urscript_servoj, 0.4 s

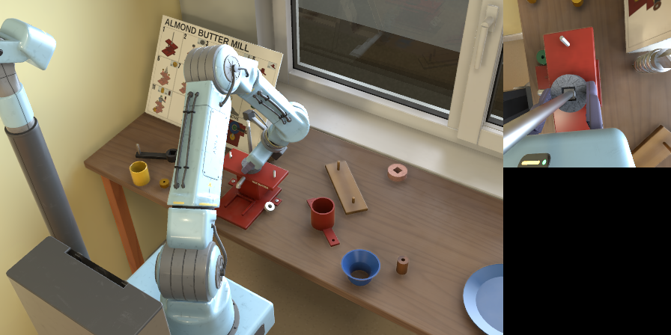R joints -28 48 -26 107 55 67 17, 540 191 116, -6 57 -82, 100 10 0, 51. Torso joints 498. Camera -475 -620 1295, 56 46 -68, 58 -81 -7
servoj([-0.4845, 0.8340, -0.4536, 1.8746, 0.9577, 1.1765, 0.2945])
rq_move(73)
set_torso([0.498])

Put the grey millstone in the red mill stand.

servoj([-0.4839, 0.8352, -0.4526, 1.8752, 0.9597, 1.1752, 0.2927])
rq_move(27)
